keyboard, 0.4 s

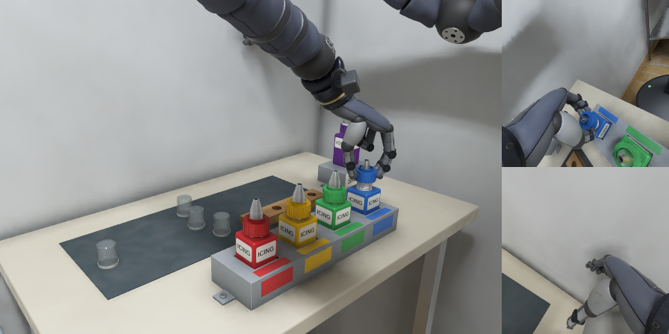R 35 60 957, 0 100 0, -70 0 72, 96, tips 15 -12 123, 21 106 124, 4 106 125, -13 107 122, -28 104 102. L 201 261 702, 1 100 0, -97 0 -24, 30, tips 15 -24 124, 23 -69 125, 5 -69 125, -10 -43 56, -22 -42 51. Camera 374, 0 34 94, 100 0 0

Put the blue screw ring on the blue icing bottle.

L> f5 w1 x15
